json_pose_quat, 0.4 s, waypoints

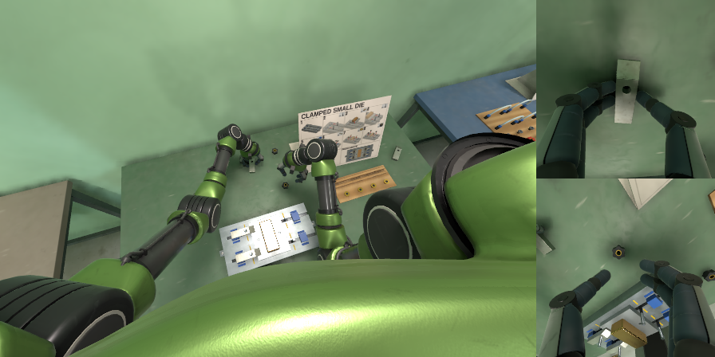R 417 -203 129, 0 0 -100, -56 -83 0, 40, tips 0 -30 146, 12 27 146, -12 28 147. L 585 -61 17, 0 0 -100, -20 -98 0, 27, tips 0 23 146, 12 -21 147, -12 -21 147. Base. Camera 93 -17 855, 42 -11 -90, -25 -97 0
{"right": {"position": [0.417, -0.203, 0.129], "rotation": [0.002, -0.956, 0.292, 0.002], "gripper": 0.040, "thumb": [0.000, -0.030, 0.146], "index": [0.012, 0.027, 0.146], "middle": [-0.012, 0.028, 0.147]}, "left": {"position": [0.585, -0.061, 0.017], "rotation": [0.001, -0.995, 0.102, -0.001], "gripper": 0.027, "thumb": [0.000, 0.023, 0.146], "index": [0.012, -0.021, 0.147], "middle": [-0.012, -0.021, 0.147]}, "base": [0.000, 0.000, 0.000]}

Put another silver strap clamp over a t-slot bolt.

{"right": {"gripper": 0.041}, "left": {"position": [0.585, -0.061, 0.016], "gripper": 0.007, "thumb": [0.000, -0.008, 0.130], "index": [0.012, 0.004, 0.136], "middle": [-0.012, 0.003, 0.136]}}
